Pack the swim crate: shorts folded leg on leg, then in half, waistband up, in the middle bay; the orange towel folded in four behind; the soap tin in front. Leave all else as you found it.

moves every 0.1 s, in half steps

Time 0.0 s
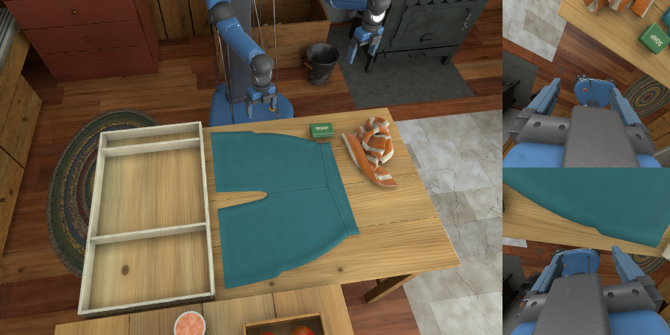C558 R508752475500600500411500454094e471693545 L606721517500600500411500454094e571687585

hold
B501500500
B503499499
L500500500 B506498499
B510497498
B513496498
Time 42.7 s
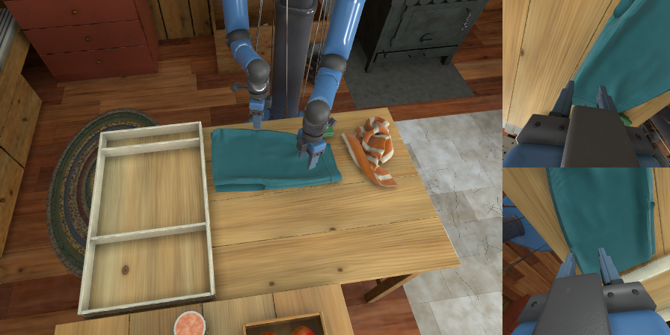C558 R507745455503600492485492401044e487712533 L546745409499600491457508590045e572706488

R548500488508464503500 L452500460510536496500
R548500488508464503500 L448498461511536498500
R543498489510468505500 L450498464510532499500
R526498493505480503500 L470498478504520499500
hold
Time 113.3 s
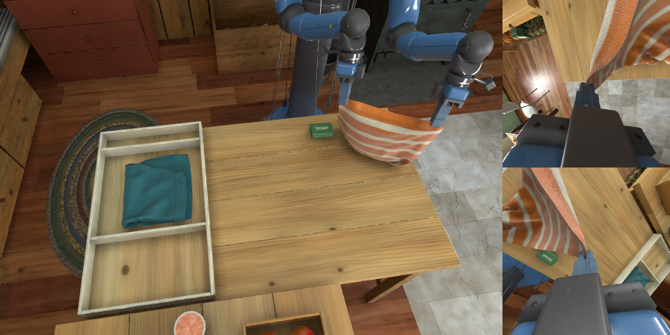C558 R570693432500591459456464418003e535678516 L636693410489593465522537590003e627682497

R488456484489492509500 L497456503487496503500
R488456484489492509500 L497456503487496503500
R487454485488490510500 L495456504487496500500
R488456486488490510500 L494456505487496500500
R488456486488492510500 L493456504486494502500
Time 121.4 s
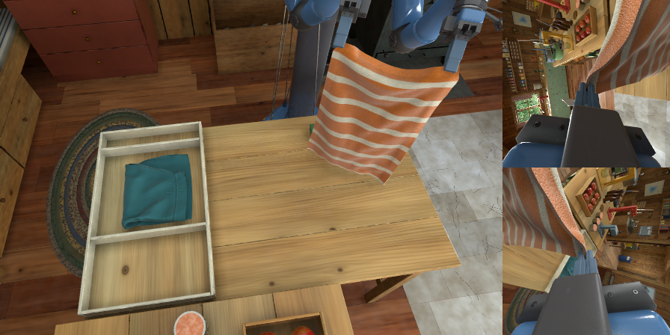C558 R555641432473559424480419444003e544672513 L620641409473557423519582554003e627678491

hold
hold
hold
hold
hold
hold
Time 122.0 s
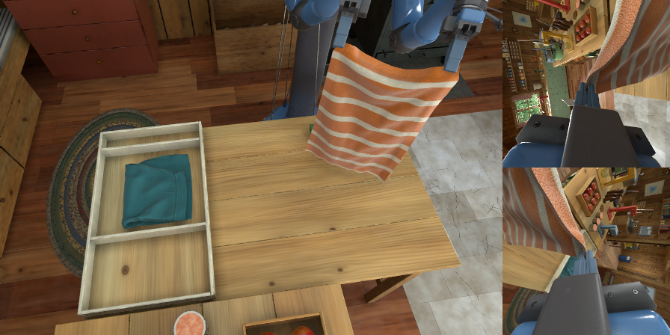C558 R555641432473559424480419444003e544672513 L620641409473557423519582554003e627678491

hold
hold
hold
hold
hold
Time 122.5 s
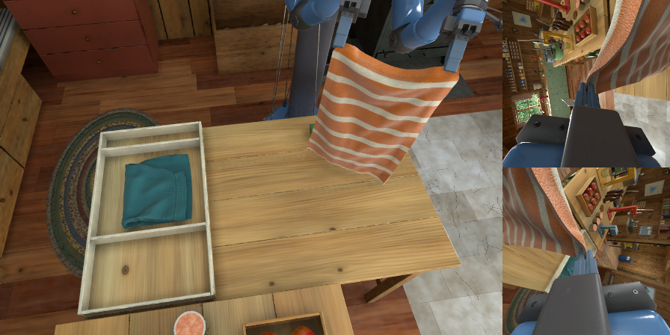C558 R555641432473559424480419444003e544672513 L620641409473557423519582554003e627678491

hold
R500500500 L500500500
R497508497 L497508497
R496516493 L498516494502500499500
R496520490 L495520491
R495520488 L495520488
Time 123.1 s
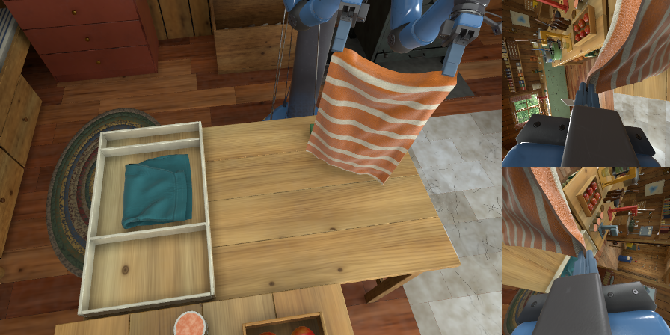C558 R555644430473559424480419445003e543674514 L619644407473558423520582554003e627679492

R494520487 L495520485
R494520484 L494520484502500499500
R494520481 L493520482503500500500
R490522479502500499500 L493522480503500500500
R489522475503500497500 L491522474502500499500
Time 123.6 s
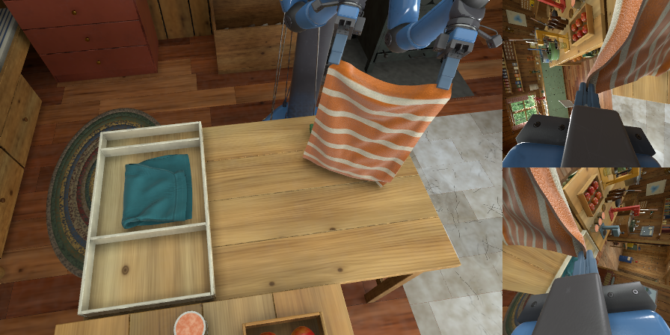C558 R553650425473560424480420444003e540675514 L617651402473559424520580556003e625680493

R489522472 L488522471503500497500
R488522468502500499500 L488522468
R487524466503500500500 L488522468502500499500
R488524468503500500500 L488524468502500499500
R489526469503500497500 L488526468504500499500
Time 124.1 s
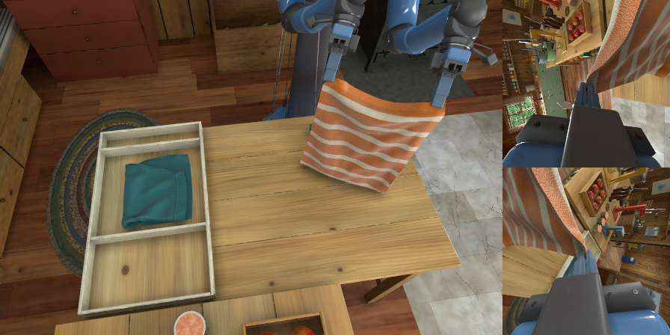C558 R550657416473562426479422441003e537674511 L614657393474562426521579558003e623679491

R488528468 L488528468
R488530468502500499500 L488530468502500499500
R488534468 L488534468
R488534465502500499500 L488536468502500499500
R487536466 L487536466
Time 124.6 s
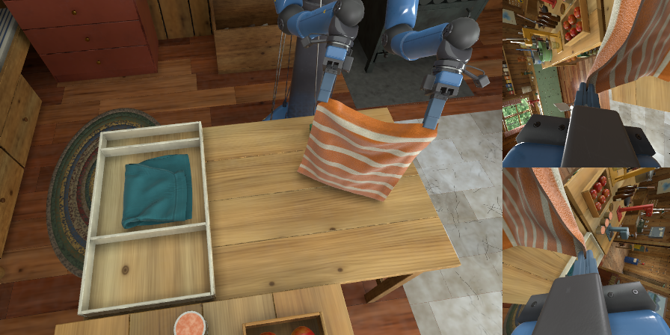C558 R546667406474564428478423440003e534674509 L611667384474564428521577560003e621678489

R487538466502500499500 L487538466502500499500
R487540466 L487540466
R487540466502500499500 L487540466502500499500
R488540468 L488538468
R488538468502500499500 L489538469502500499500
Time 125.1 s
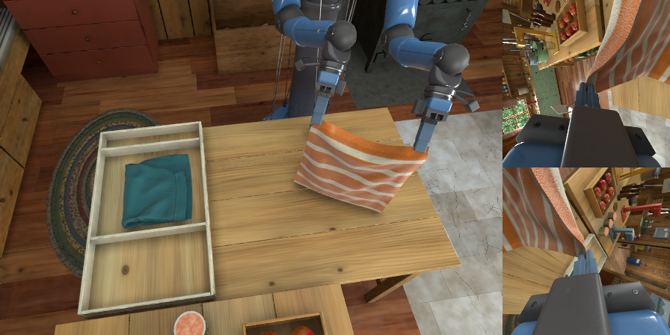C558 R543678397475566429478425438003e531673506 L607678374475565429522576561003e619676486

R489538469 L489538469
R489536469502500499500 L489536469503500500500
R488534471 L488534471
R489534472502500499500 L489532472
R491532474 L491532474502500499500
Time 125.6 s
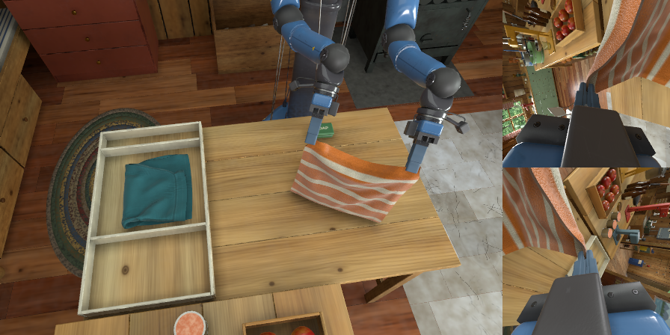C558 R540689388475567430477426437003e530670502 L604689365475567430522574563003e618674482

R491530474 L491532474
R491532474502500499500 L491532474
R491532474 L491530474
R492530475 L489530475502500499500
R490530477502500499500 L490530477
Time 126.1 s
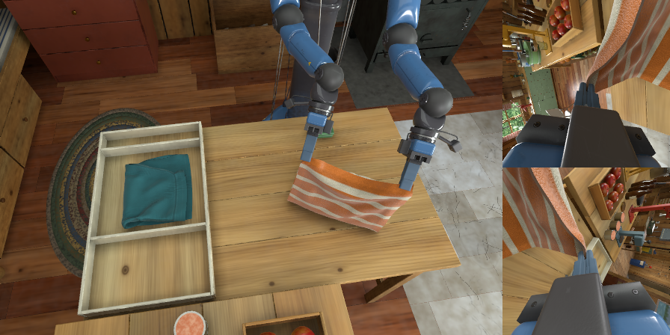C558 R537698380476568431477426436003e529666497 L601698357475568431523574564003e617669477

R489530475 L492530475
R490530477 L492530475502500499500
R493528477 L492530478
R492530478502500499500 L492528478
R492530478 L492528478502500499500
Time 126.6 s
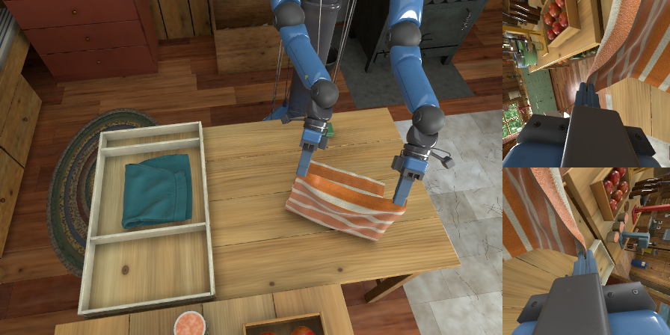C558 R534707373476569431477427435003e529660491 L599707350475568431523573564003e615663470

R493526480 L493526480
R495514488 L495514488
hold
L500498503
hold
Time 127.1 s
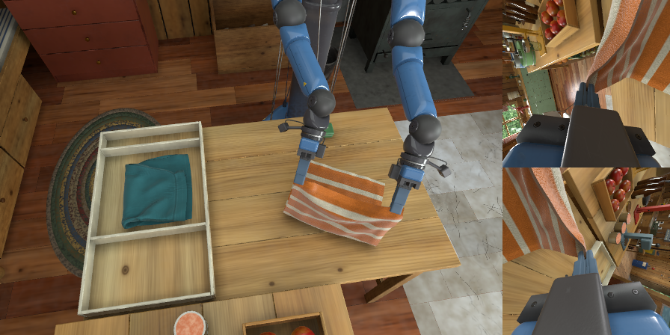C558 R533710370476569432476428435003e529655487 L598710347476569432523572565003e615659467

R500498503502500499500
hold
hold
hold
hold
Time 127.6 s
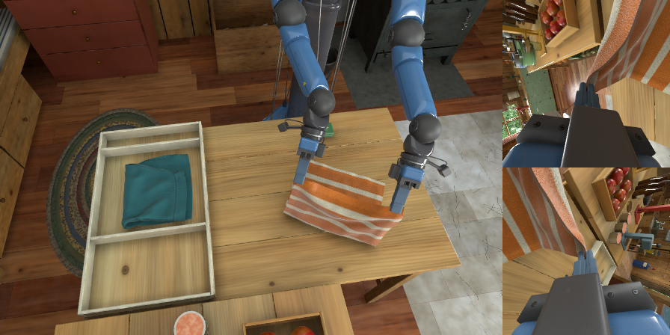C558 R533710370477569432476428435003e529655487 L598710347476569432523572565003e615659467

hold
R501498502
hold
hold
hold
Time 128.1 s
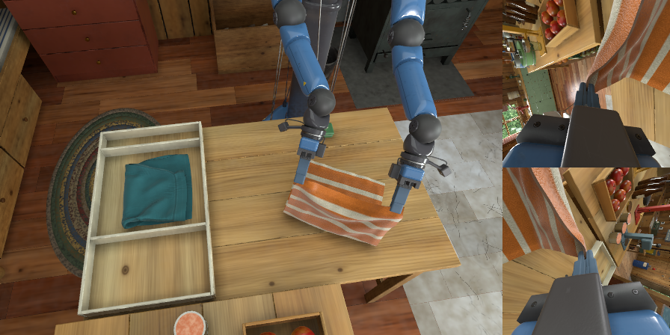C558 R533710370477569432476428435003e529655487 L598710347476569432523572565003e615659467

hold
hold
hold
hold
hold
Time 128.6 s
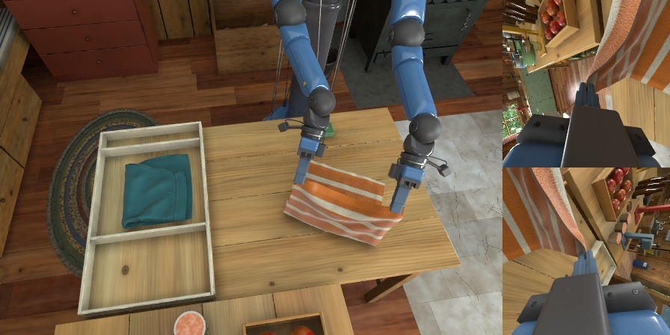C558 R533710370477569432476428435003e529655487 L598710347476569432523572565003e615659467

hold
R489506496 L496504490
R478510493498502501500 L493510480498500501500
R476512494 L493510480
R480510496497500500500 L494512487497500500500
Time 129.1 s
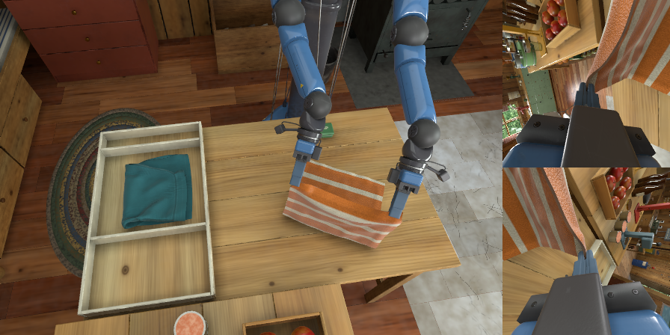C558 R530712369476569432476427435003e527654485 L597712344475568431523573564003e614653462

R487508498496500501500 L496510493
R494508502 L500508500497500500500
R501506507498500501500 L502504506
R505506515 L506508513
R508506522 L510506521
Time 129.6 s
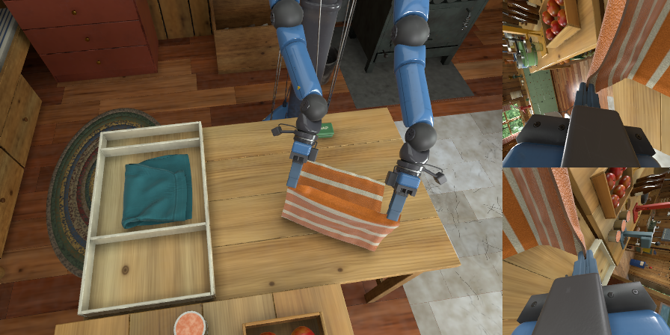C558 R529715370475567430477426437003e527656487 L597715344475567430523574563003e614653462

R508508528 L511508528
R509510529 L509510529
R509512529 L509512529
R511516531502500499500 L511516531503500500500
R512520532 L512520532
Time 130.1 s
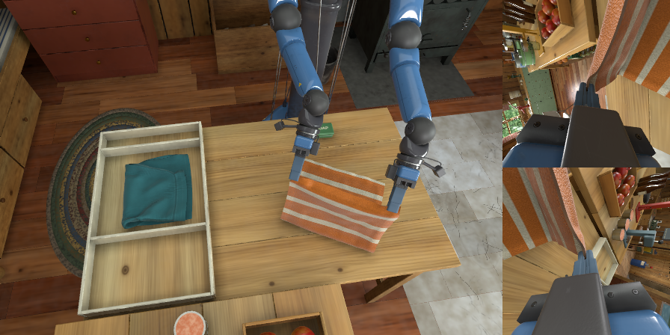C558 R531718378476567430477426436003e527665495 L599718352475568430523574564003e616664472

R510522533502500499500 L512522532
R512524535 L512522535502500499500
R512524535502502499500 L513522536
R512524535503502500500 L513524536
R513524536503500500500 L512526535502500499500
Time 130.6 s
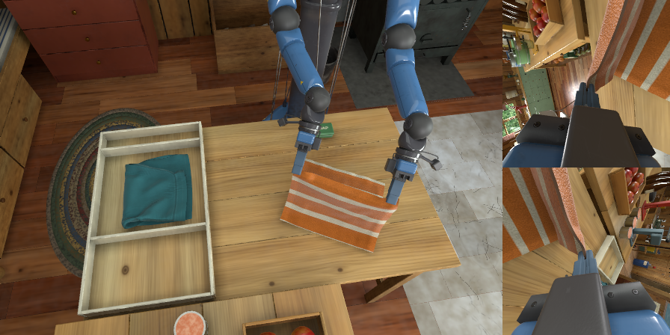C558 R535725387476569432477427435003e527672503 L603725362476568431523573564003e617673481

R512526535502500499500 L510526533
R512526532503500497500 L512526532503500500500
R512528532 L513528534504500499500
R512530535504500499500 L513530534
R512532535 L512532535503500497500
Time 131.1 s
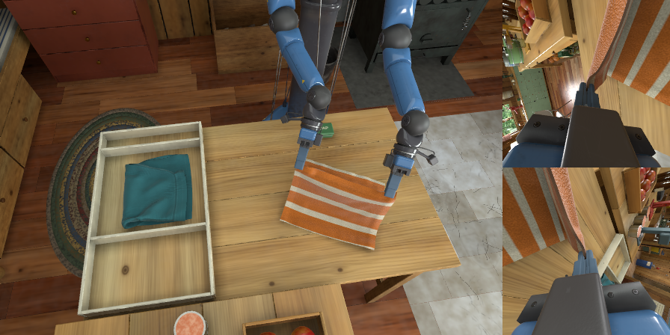C558 R538733397476571433476429433003e527677511 L606733371476570433523571566003e618678489

R510532533 L510532533
R510532533503500497500 L512532532503500500500
R512532535 L512534532504500499500
R512532532504500499500 L512532532
R511534531 L512532532502500499500
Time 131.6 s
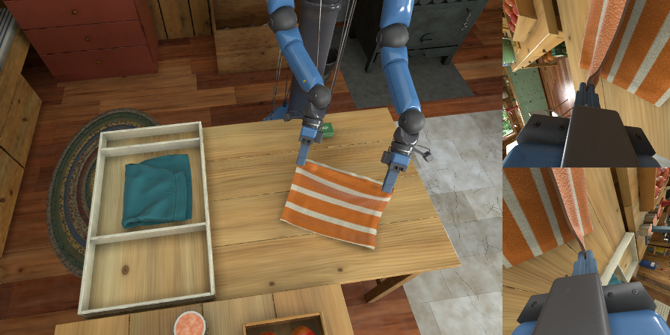C558 R541742406477573435475431432003e527680517 L609742380477572435524569568003e619682496

R511532531504500499500 L511532531504500499500
R511530531 L509530529
R509530529503502497500 L511530528
R509528526503502497500 L511528528503500497500
R508526525504500499500 L509524526504500499500
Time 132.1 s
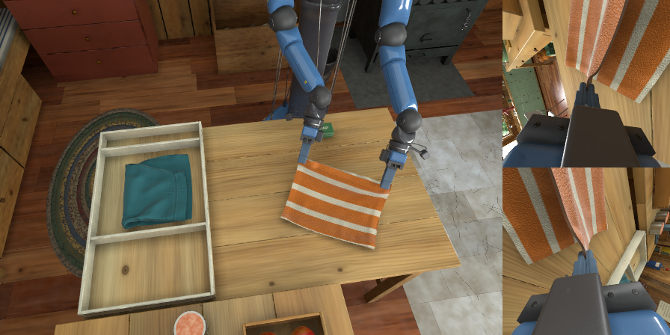C558 R544751414478575437474433430003e527682521 L612751388478574437525567570003e620684502

R508526525504500499500 L508524525504500499500
R508524525504500499500 L508526522504500499500
R508522525504500499500 L508524522504500499500
R508522522504500499500 L507522523503500497500
R507522520504500499500 L507522523503500497500
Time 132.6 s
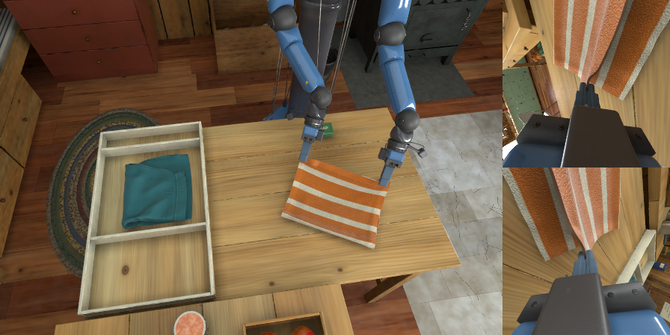C558 R546757420478577440474436428003e527683523 L615757395478577440526564572003e620686505

R507522520503500497500 L507522520504500499500
R507522520503500497500 L509522519504500499500
R506520519504500499500 L507520518
R503512513 L504510510502500499500
L501502504
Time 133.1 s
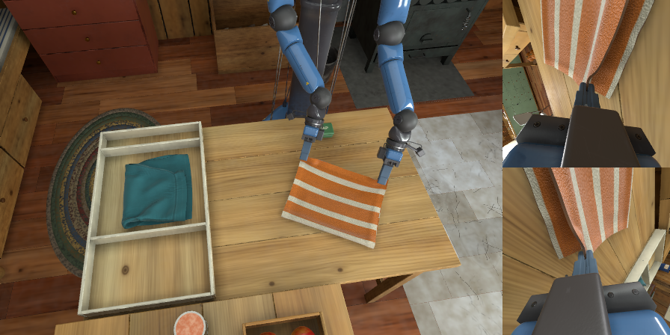C558 R548763425479579442473438426003e528683525 L616763399479578442527562574003e620686507

hold
hold
hold
R501512507502500499500 L504512507
R505524515 L506524513503500500500
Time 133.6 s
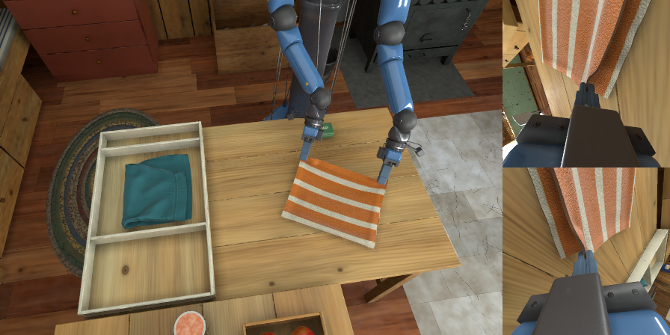C558 R548765426480579442473439426003e528683525 L617765401479579442527562574003e620686507

R504526517503500500500 L507526515
R503522516504500499500 L506522510502500499500
R503518513 L504520510503500497500
R504514510 L504514507
R501510507503500500500 L502510506
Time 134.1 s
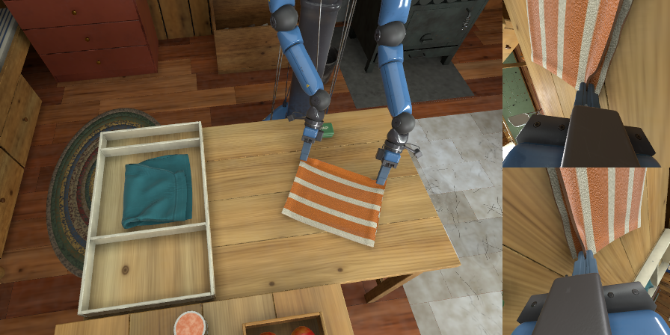C558 R549770430480580444473440425003e529683524 L618770403480580444527560575003e621686507

R501506504503500500510 L503504503503500500510
L501502502
R498500501502500499500
R498500501
R500500500
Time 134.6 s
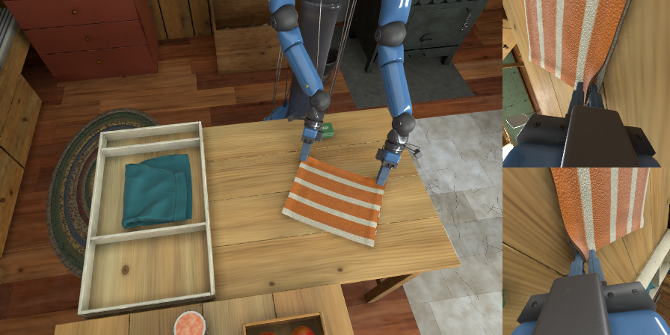C558 R549771430481581445473441424013e529683524 L618771403480581445527559576013e621686506

hold
R500498500500500500506 L500498500500500500505
R499496496 L499496496
R496494493500500500505 L498494494500500500506
R496492490 L496492493
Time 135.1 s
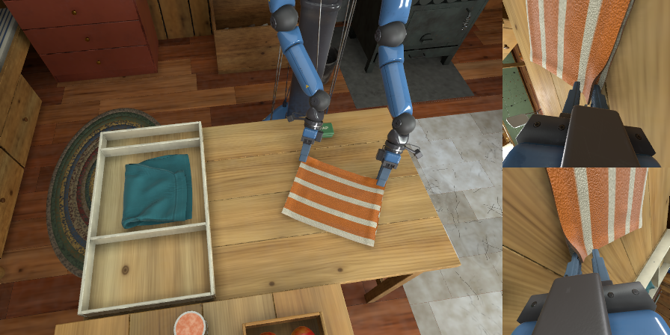C558 R549770429481581445473441424024e529683524 L618770403480581445527559576024e621686506

R498492491 L495492491
L498494494
hold
R501498504 L502498506
R502496509502500499500 L504496510502500499500
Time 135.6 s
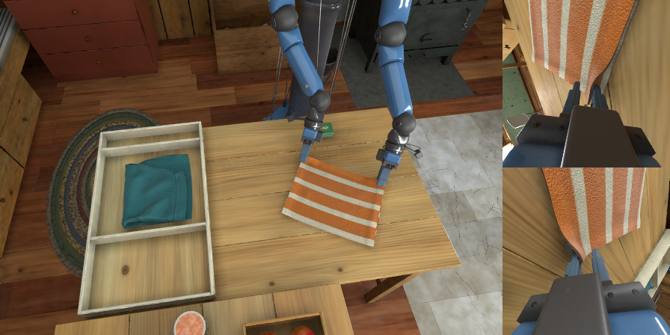C558 R549769429481581445473442424024e529683523 L618769402480581445527559576024e621686505

R506492516 L506494516
R506490522503500500500 L507490520502500499500
R507490526503500500500 L508488525
R509486526 L508486525503500500500
R511486525502500499500 L508486525
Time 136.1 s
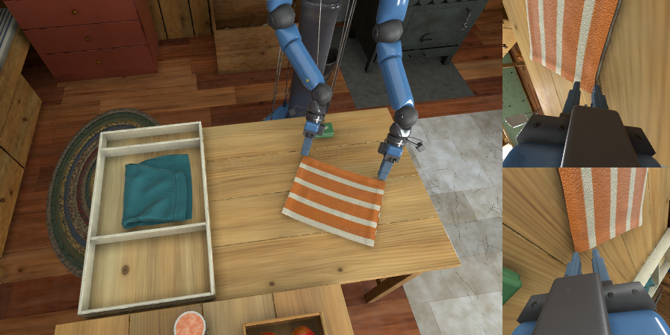C558 R551766435481582446472443423024e527685530 L620766408480582446528557577024e621688512

R508484522503500497504 L508484522503500497504
R504482517504500499500 L506484519506500498500
R505482515507500499508 L506480516506500498508
R506478513506500498500 L506476513506500498500
R506472513506500498508 L506472513506500498504
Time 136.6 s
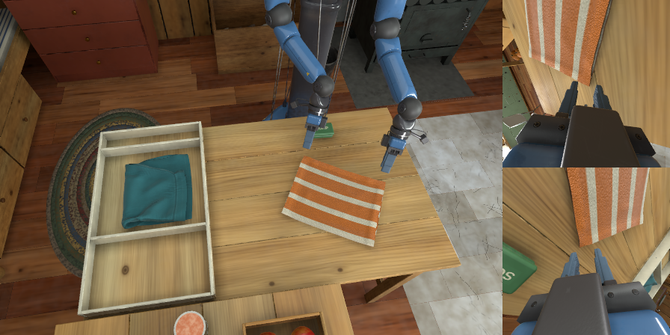C558 R553760439483585450471448420036e525687534 L622760413482585450529553580036e620689518

R505468515506500498500 L505470515506500498500
R505466515506500498504 L503466513507500499504
R505464512507500499500 L504462510507500499500
R502464509507500499500 L504464510506500498500
R502478506 L502480506
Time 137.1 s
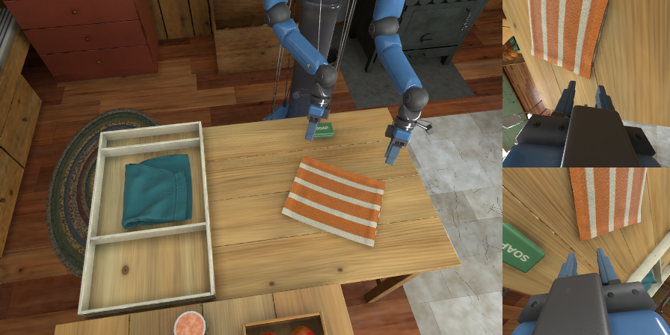C558 R554751443484588456470453417040e523688537 L623751416484588455530548583040e620690521

R500494503
L500500500
hold
R499498498 L497496503501498502500
R489484494503492500500 L484484509503492503500
R478472487505484503500 L470472518505484506500
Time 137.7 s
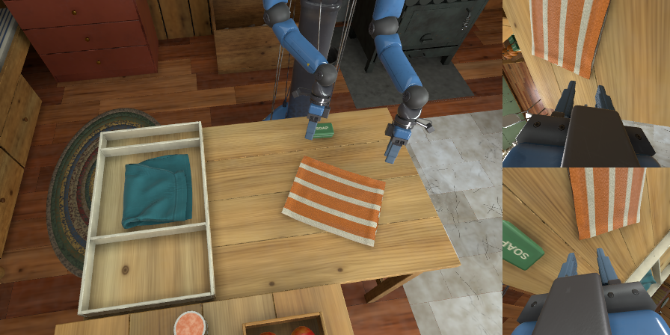C558 R553749442485589456473454416040e523688537 L622749417484588456527547584040e619690522

R475468487507480505500 L464468520508480506500
R475466487507480505500 L463468521509482508500
R474468485505480503500 L464468520508482509500
R477468486505480503503 L464468520508480509503
R477470486507482505500 L463470519509480508500
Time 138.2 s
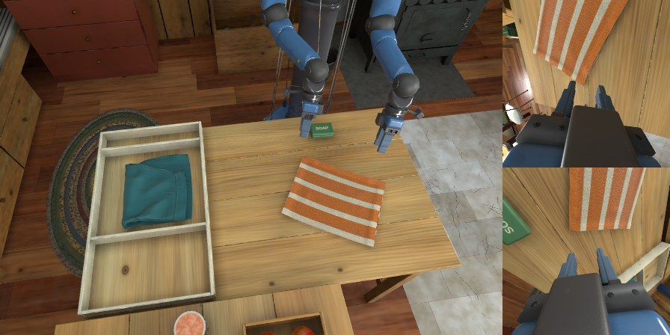C558 R546740438490591459491458409040e521688536 L611740423485590460507541591040e617690526

R477470486507482505500 L464472520509482508500
R477472486507480505500 L463472521508482509500
R477472486507480505500 L462472520508482509500
R477472486507482505500 L462472520507482508500
R480474486507482505500 L462474520508482506500
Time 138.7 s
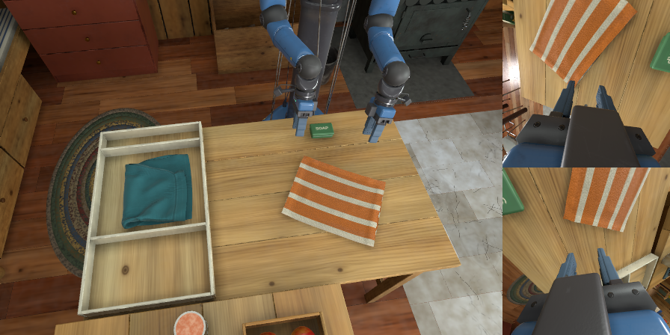C558 R540732434493593464510465407043e520687531 L601732428485592464487534593043e617691528

R480474486507480505500 L463476521509480508500
R480476486508480503500 L463476519508480509500
R478478484508482503500 L462478520508482509500
R478478484505482503500 L460480521508482509500
R480480486505480503500 L460480521507482508500
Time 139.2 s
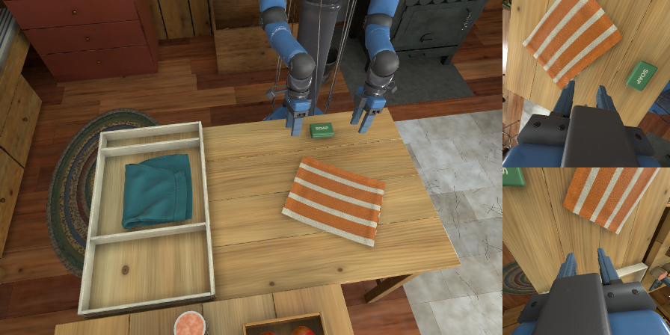C558 R534726430496595469529472409043e519685525 L590726434484594469467525591043e616691528

R481480484505480503500 L462480520508482506500
R483480486505480503500 L462480520507482505500
R483480486505480503503 L460480521505482506500
R483482486505480503500 L460482521507482508500
R483482486505482503500 L460482521507482508500
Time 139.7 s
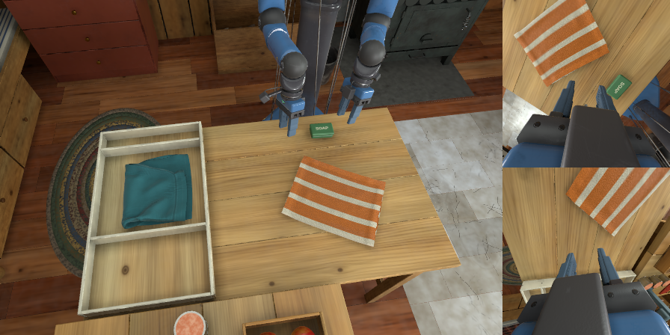C558 R529721426499597474547478415043e518682518 L579721440484595472450517585043e614691528

R481482484505482503500 L460482521505482506500
R481482484505480503500 L460484521505484506503
R483484486505480503500 L459484520505484506500
R484484485505480503500 L459484520505482506500
R484486485505480503500 L459486522507482508500
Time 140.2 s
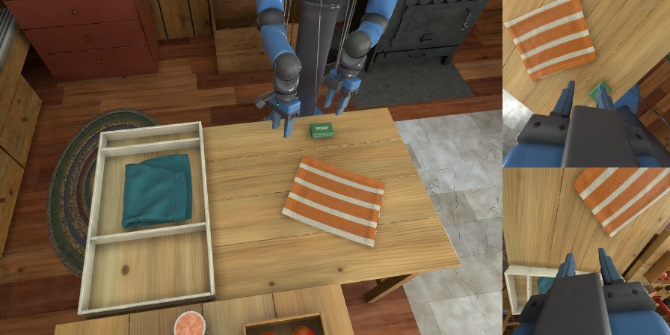C558 R524716422500598479563484424046e516678511 L568716446484595474435510576043e612690527

R484486485505482503500 L457486521507482508500
R484486485505482503500 L459486520507482505500
R484486485505480503500 L457488521507482505500
R486488483505480503500 L457490521505482506500
R488490486505482503500 L462490520505484506500
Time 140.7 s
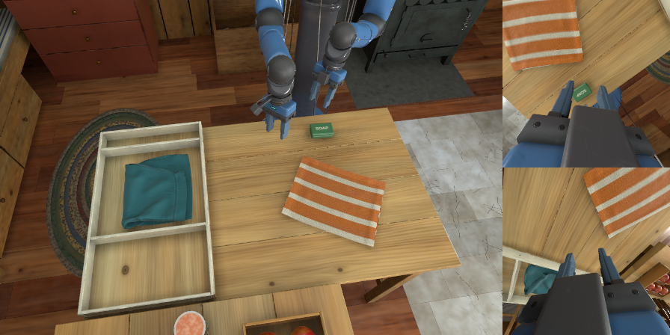C558 R519713417501599485577490437046e515673504 L556713452483596476422502563046e609690524

R493494492503488500500 L476494512504490505500
R499498498 L493498504
R500498500500500500500
hold
hold
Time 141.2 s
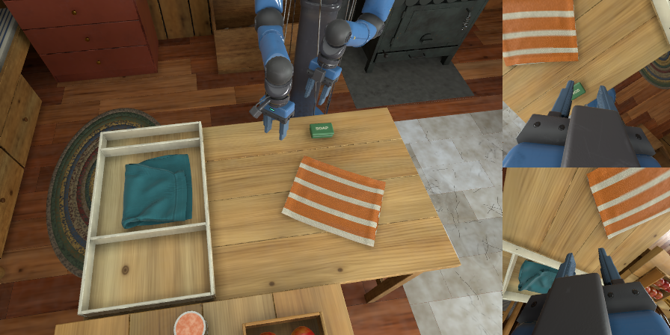C558 R518712416501599486580491441046e514672502 L553712453482596477420499560046e608690524

hold
B501499503
B506493510
B514485520
B521477530
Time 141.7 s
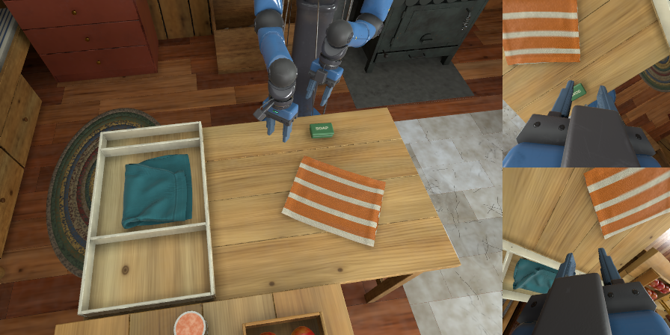C558 R521711412501599486583491444046e513672498 L554712450483595476417499556046e606690523

B526472538
B530469543
B532468546
B531468545
B528471542
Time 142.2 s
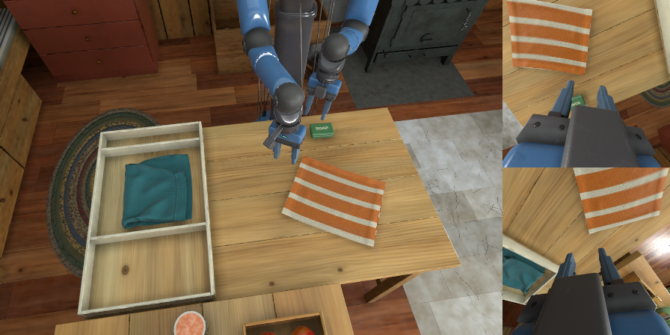C558 R526712391504599487591491459046e505672476 L552712434488596474409500541046e593690516

L504498505 B523475536
B518481528
B512488519
B505495508
hold
